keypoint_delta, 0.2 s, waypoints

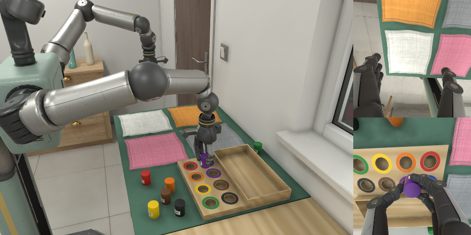R 96 623 863, -1 100 1, -31 -1 95, 32, tips 0 -26 145, 23 5 145, 0 24 146, -23 10 147. L -143 494 1333, 0 100 0, 27 0 -96, 126, tips 0 76 145, 23 -74 147, 0 -74 147, -23 -74 147. Base. Camera 721, -1 46 89, 100 2 0

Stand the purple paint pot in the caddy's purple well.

R526508497496499513509500486t500509498i500499500m500493499r500494498 L500500500 B500500500
